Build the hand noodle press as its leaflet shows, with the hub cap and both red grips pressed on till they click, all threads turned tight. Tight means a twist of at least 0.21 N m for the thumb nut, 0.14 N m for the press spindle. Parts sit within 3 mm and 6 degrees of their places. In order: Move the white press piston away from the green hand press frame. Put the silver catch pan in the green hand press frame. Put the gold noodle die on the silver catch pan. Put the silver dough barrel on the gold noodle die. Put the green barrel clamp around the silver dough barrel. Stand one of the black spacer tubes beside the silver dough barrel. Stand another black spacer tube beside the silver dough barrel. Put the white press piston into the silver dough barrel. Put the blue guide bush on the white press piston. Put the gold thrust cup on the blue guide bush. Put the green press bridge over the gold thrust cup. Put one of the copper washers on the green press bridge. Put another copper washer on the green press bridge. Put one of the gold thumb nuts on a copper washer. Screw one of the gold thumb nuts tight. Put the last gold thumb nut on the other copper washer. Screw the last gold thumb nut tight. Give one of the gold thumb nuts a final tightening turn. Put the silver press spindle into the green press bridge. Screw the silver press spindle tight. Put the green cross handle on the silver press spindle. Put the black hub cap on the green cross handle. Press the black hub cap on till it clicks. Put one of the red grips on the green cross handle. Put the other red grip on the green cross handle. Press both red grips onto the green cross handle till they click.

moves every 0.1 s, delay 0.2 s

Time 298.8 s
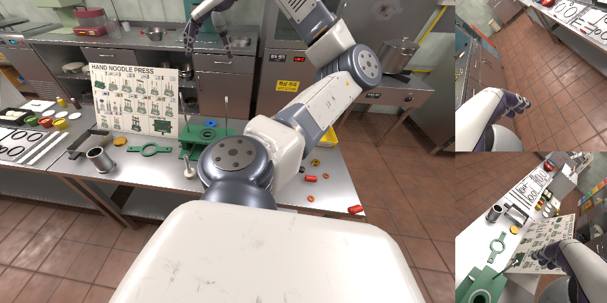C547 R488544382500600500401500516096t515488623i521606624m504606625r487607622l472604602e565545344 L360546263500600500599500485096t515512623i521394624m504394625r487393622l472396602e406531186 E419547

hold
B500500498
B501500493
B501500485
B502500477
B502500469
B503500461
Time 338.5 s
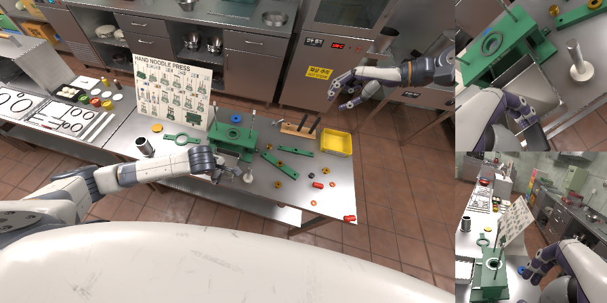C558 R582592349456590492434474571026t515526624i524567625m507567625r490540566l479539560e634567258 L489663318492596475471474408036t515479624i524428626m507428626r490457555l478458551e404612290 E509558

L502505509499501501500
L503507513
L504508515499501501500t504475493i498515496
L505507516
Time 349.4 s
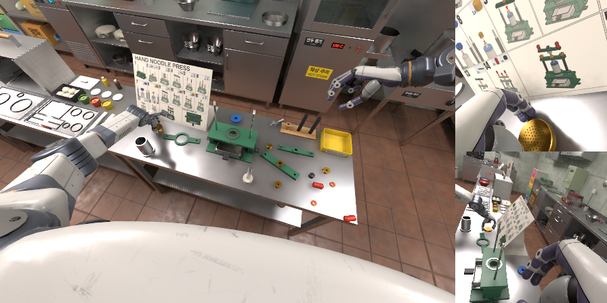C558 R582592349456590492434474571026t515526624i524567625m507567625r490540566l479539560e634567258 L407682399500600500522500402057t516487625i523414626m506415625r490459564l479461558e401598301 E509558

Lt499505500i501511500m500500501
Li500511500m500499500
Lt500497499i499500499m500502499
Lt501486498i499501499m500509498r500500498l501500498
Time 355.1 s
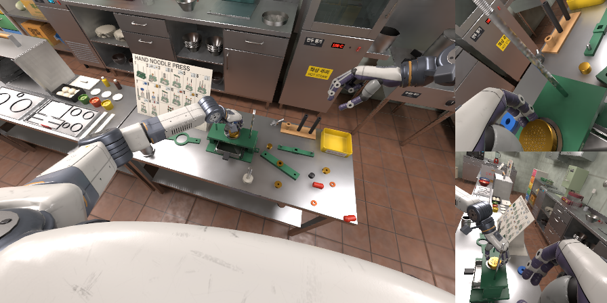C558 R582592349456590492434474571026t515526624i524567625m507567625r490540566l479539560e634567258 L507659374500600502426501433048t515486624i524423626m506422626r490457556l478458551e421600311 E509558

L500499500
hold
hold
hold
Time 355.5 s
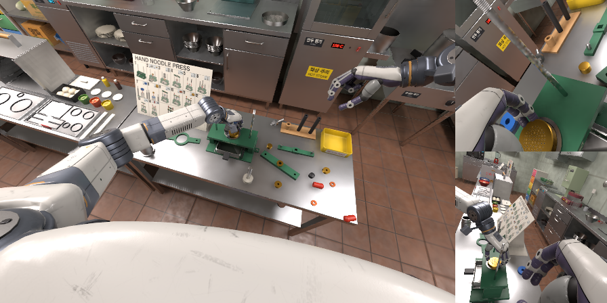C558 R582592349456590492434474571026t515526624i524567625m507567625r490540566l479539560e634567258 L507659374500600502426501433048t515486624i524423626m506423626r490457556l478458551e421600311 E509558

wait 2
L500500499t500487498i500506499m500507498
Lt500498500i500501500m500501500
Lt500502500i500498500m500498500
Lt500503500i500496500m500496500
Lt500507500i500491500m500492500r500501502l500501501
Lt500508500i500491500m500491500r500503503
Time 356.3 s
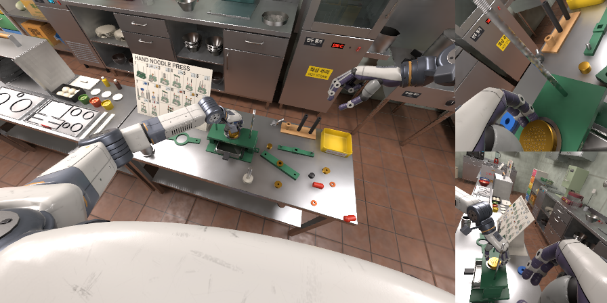C558 R582592349456590492434474571026t515526624i524567625m507567625r490540566l479539560e634567258 L507659374500600502426501433051t515488625i524422626m506422626r490457556l478458551e421600311 E509558

Lt500505500m500494500r500502506l501502505
Lt500501500r500501504l501501504
L500497500r500500503
L500491500r500499504l501501503
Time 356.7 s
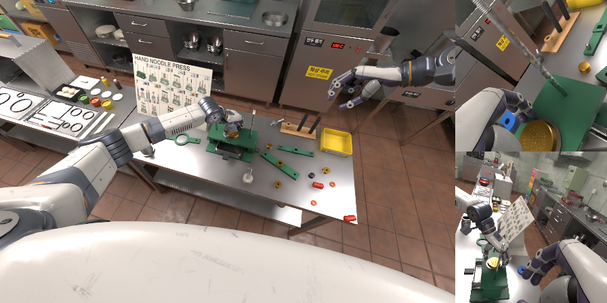C558 R582592349456590492434474571026t515526624i524567625m507567625r490540566l479539560e634567258 L507659374500600502426501433068t515495625i524412626m506412626r490460560l478460554e421600311 E509558

L498483497r500500504
L491474488500498500500r500500502l500501503
L483469477500497500500r500500502
L474469465500495500500
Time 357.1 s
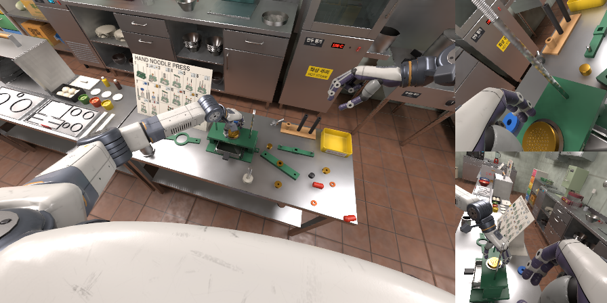C558 R582592349456590492434474571026t515526624i524567625m507567625r490540566l479539560e634567258 L507655373500600502426501433067t515494625i524412626m506412626r490460565l479461558e418599311 E509558

L468472458499494500500t500501500l500499501
L462476456499493500500
L458478460499492500500i500499500m500499500
L451483466499492501500
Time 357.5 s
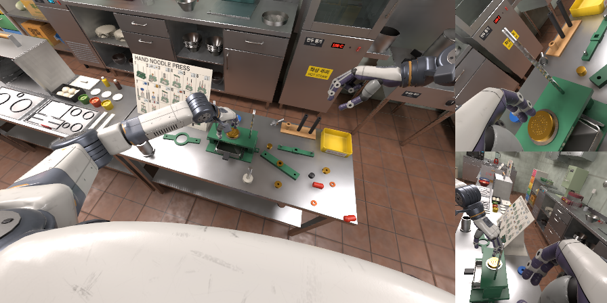C558 R582592349456590492434474571026t515526624i524567625m507567625r490540566l479539560e634567258 L497644360500600502431501428068t515495625i524412626m506412626r490460566l478461559e403596305 E509558

L446487472499491501500t500501500m500499500e452477469
L442492479499491500500e452471466
L440495485499491500500t500501500i500499500m500499500
L438498490499491500500
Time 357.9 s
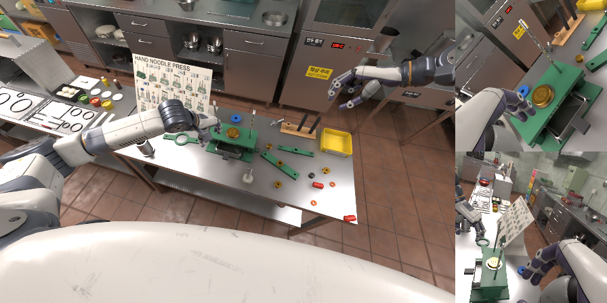C558 R582592349456590492434474571026t515526624i524567625m507567625r490540566l479539560e634567258 L481638349499600502438501421069t515495625i524411626m506411626r490460566l478461560e389592296 E509558

L437500494499491500500t500501500i500499500m500499500
L437501497499491500500
L438502501499492500500t500501500i500499500m500499500
L438503507499492500500
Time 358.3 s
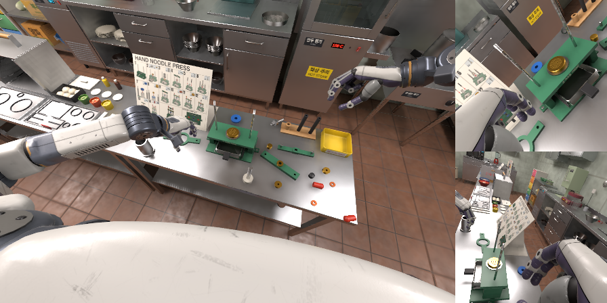C558 R582592349456590492434474571026t515526624i524567625m507567625r490540566l479539560e634567258 L455637344500600501449501414071t515496625i524410626m506410626r490460566l478461560e370575279 E509558

L438505513500492500500
L441507519500492500500
L443509524500493501500
L445510529500493501500
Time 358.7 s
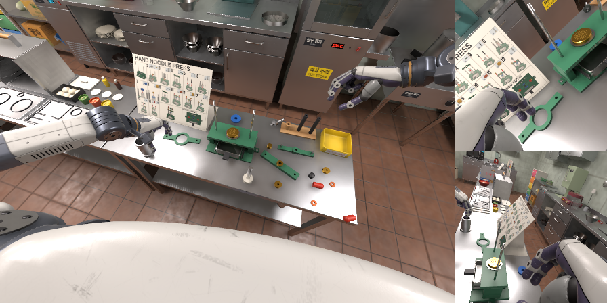C558 R582592349456590492434474571026t515526624i524567625m507567625r490540566l479539560e634567258 L432638347500600500459500409072t515497625i524410626m506410626r490460566l478461560e364563270 E509558

L448512531500494500500
L452512530500494500500
L461513526500496500500
L476514516
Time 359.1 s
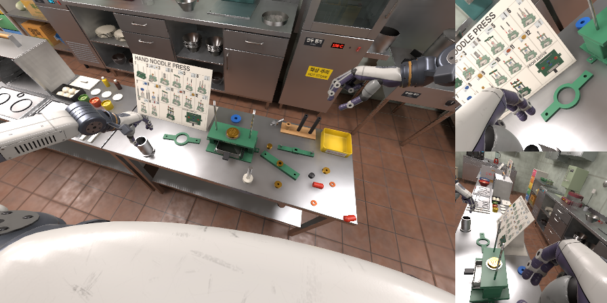C558 R582592349456590492434474571026t515526624i524567625m507567625r490540566l479539560e634567258 L411642358500600500467500406072t515497625i524410626m506410626r490460566l478461560e364563270 E509558

L489514507500499500500
L498510501
hold
L500500500
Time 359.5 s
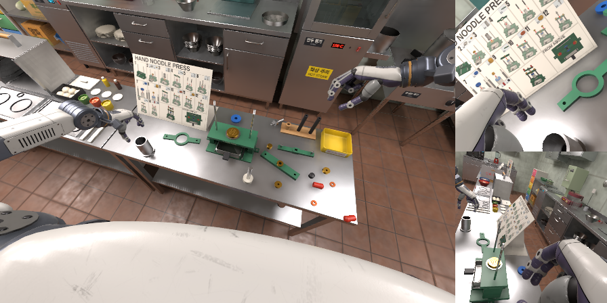C558 R582592349456590492434474571026t515526624i524567625m507567625r490540566l479539560e634567258 L403647363500600500469500405072t515497625i524410626m506410626r490460566l478461560e365566271 E509558

hold
hold
L500504500
L500509500
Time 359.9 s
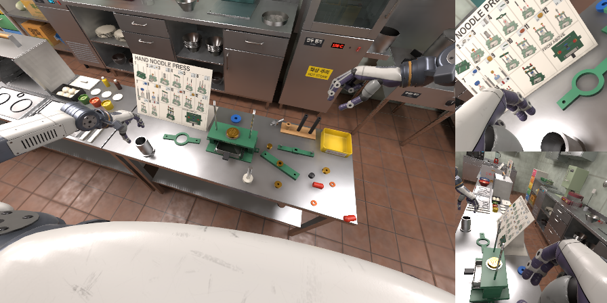C558 R582592349456590492434474571026t515526624i524567625m507567625r490540566l479539560e634567258 L403648364500600500470500405072t515497625i524410626m506410626r490460566l478461560e365566271 E509558

L500519499
L499527500500499501500
L500531500
L499529500
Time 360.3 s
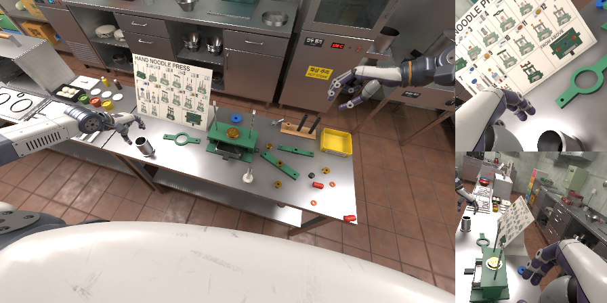C558 R582592349456590492434474571026t515526624i524567625m507567625r490540566l479539560e634567258 L403654363500600500470500405072t515497625i524410626m506410626r490460566l478461560e366569272 E509558

L500524499
L500518499
L500510500e502503504
hold
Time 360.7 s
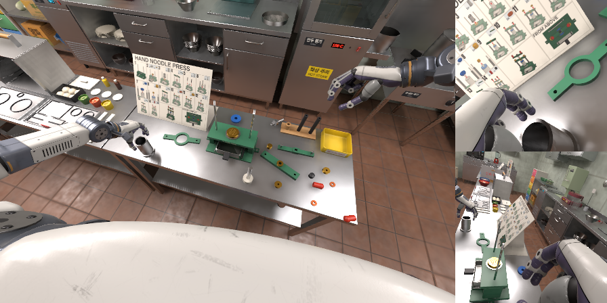C558 R582592349456590492434474571026t515526624i524567625m507567625r490540566l479539560e634567258 L403662363499600500470499404072t515497625i524410626m506410626r490460566l478461560e368574274 E509558

L500501501
hold
hold
Lt500492500i500508500m500509500
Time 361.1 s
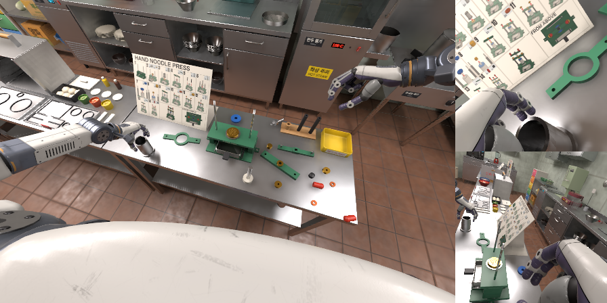C558 R582592349456590492434474571026t515526624i524567625m507567625r490540566l479539560e634567258 L402664363499600500470500404072t515497625i524410626m506410626r490460566l478461560e368574275 E509558

Lt500489500i500511500m500512500
Lt500490500i500511500m500512500
Lt500490500i500511500m500512500
Lt500502500i500512500m500500499
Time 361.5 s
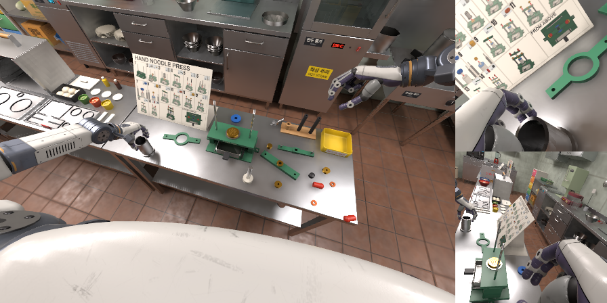C558 R582592349456590492434474571026t515526624i524567625m507567625r490540566l479539560e634567258 L402664364499600500470500404053t515488625i524420626m506420626r490460566l478461560e368574275 E509558

Lt501493499i499504499m500504498r500500499l501500499
Lt502479496i498507498m500509497r500500497l501500497
Lt503466492i498511497m500514496
Lt503468493i499513497r500500497l500500497
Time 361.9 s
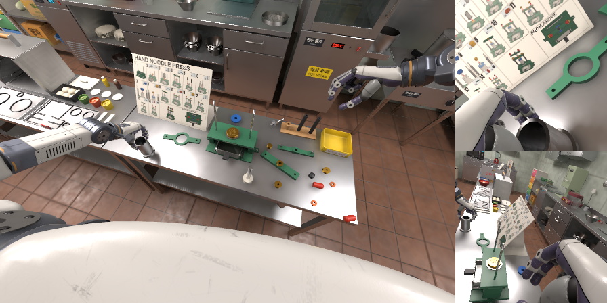C558 R582592349456590492434474571026t515526624i524567625m507567625r490540566l479539560e634567258 L402664363499600500470499404050t515487624i524423625m506422625r490460565l479461559e368574275 E509558

Lt503467492i499517497m500517496r500500497l500500498
L500497501i498517497r500500497l501500498
L500491500r500500497l501499498
L504482498
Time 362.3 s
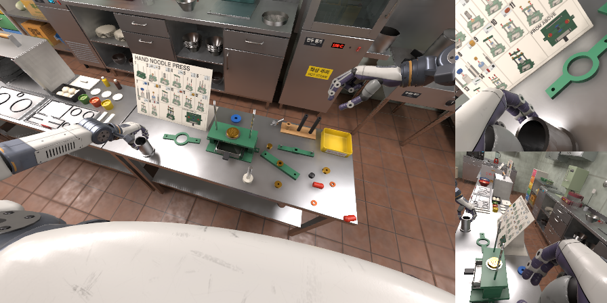C558 R582592349456590492434474571026t515526624i524567625m507567625r490540566l479539560e634567258 L402664363499600500470499404048t515486624i524423625m507423625r490460561l479461555e368574275 E509558

L513470492501502499500m499517495r500499497l500500498
L523460485501504500500
L532455479500506500500r500499498l500500498
L537455477500507500500
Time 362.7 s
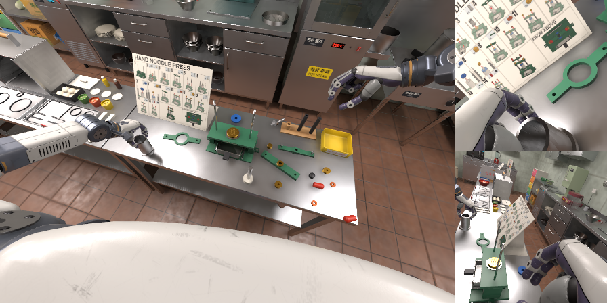C558 R582592348456590492434474571026t515526624i524567625m507567625r490540566l479539560e635567258 L407656360500600500468500405048t515486624i524423625m506423625r490459558l479460553e367569272 E509558

L538457476500507500500t502467492r499499498l500499499
L539458476500507499500
L541459477499507499500
L544461479499508499500r500499499l500499499
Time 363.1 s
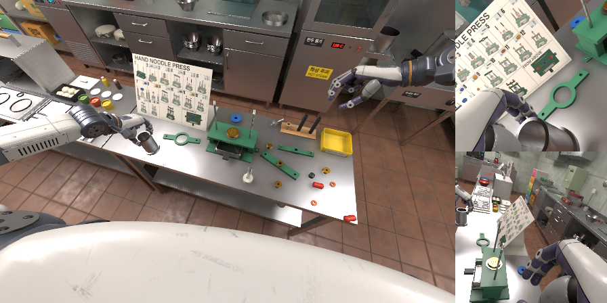C558 R582592349456590492434474571026t515526624i524567625m507567625r490540566l479539560e634567258 L420640352499600501460500408048t515486624i524423625m506423625r490458556l479459551e364561268 E509558

L549466482500509500500
L553471486500510500500
L558478492500512500500
L559484497500512500500
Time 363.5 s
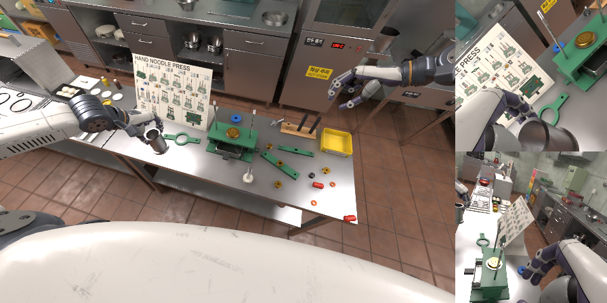C558 R582592349456590492434474571026t515526624i524567625m507567625r490540566l479539560e635567258 L438627345499600501450500413048t515486624i524423625m506423625r490457556l478458551e365562270 E509558

L561490501500513499500e525534540
L561494504500513499500e530534542
L561497507500514500500e535531544
L560499510500513500500e540530544
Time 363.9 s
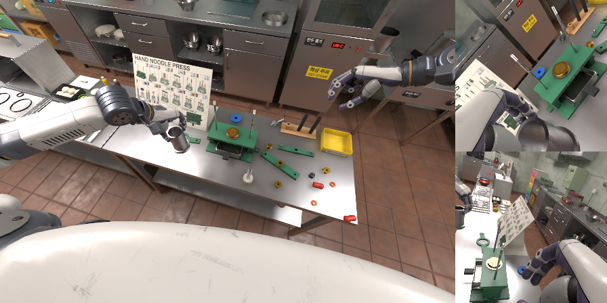C558 R582592349456590492434474571026t515526624i524567625m507567625r490540566l479539560e635567258 L460623345500600501437500423048t515486624i524423625m506423625r490457555l478458550e373575284 E509558

L559501514500513499500e543525542
L557502520500513499500e546521540
L554504527500513499500e548516538
L548506534500513500500t501467492e548511534
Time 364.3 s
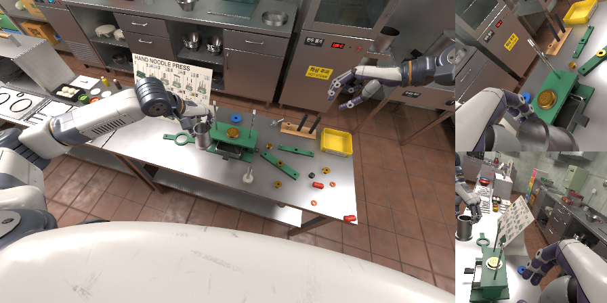C558 R582592349456590492434474571026t515526624i524567625m507567625r490540566l479539560e634567258 L483624350500600500424500435048t515486624i524423625m506423625r490457555l478458550e389585300 E509558

L543509541501512500500e548507531
L537510544501510500500e546504527
L532512543501509499500e543503523
L525512535501507499500e536502517
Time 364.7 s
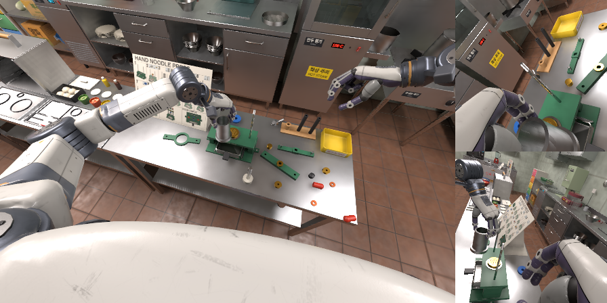C558 R582592349456590492434474571026t515526624i524567625m507567625r490540566l479539560e634567258 L500628364500600500415500448048t515486624i524423625m506423625r490457555l478458550e408589312 E509558

L515513521501504499500
L505511509
L499506501
L498501500500500500500
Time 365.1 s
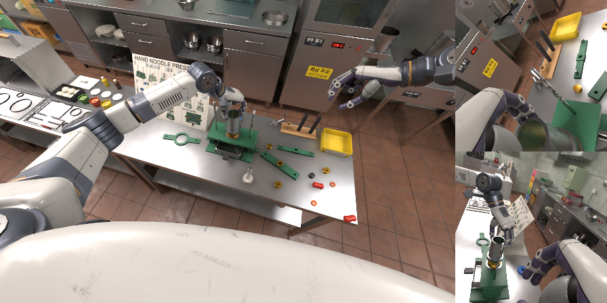C558 R582592348456590492434474571026t515526624i524567625m507567625r490540566l479539560e634567257 L507634373500600500411500454048t514486624i524423625m506423625r490457555l478458550e418590316 E509558

hold
L500498500
hold
hold
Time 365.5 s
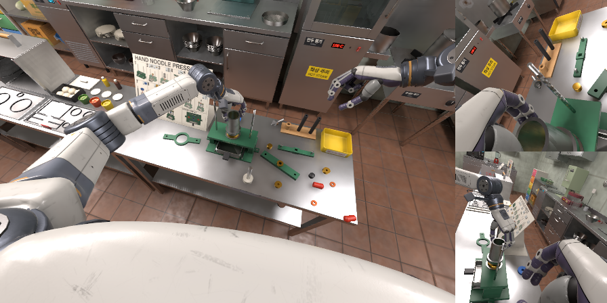C558 R582592349456590492434474571026t515526624i524567625m507567625r490540566l479539560e634567258 L507634374500600500411500454048t514486624i524423625m506423625r490457555l478458550e418590316 E509558

hold
L499497498
hold
L500497499
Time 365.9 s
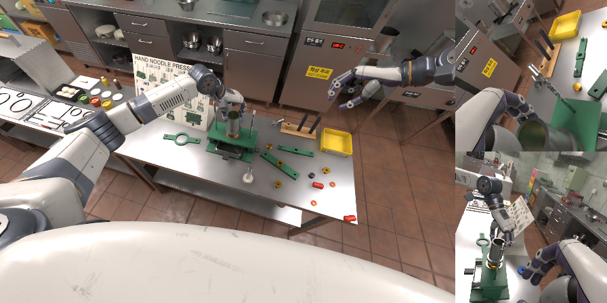C558 R582592349456590492434474571026t515526624i524567625m507567625r490540566l479539560e634567258 L507634374500600500411500454048t514486624i524423625m506423625r490457555l478458550e418590316 E509558

hold
hold
L500498500501500500500
L500500500
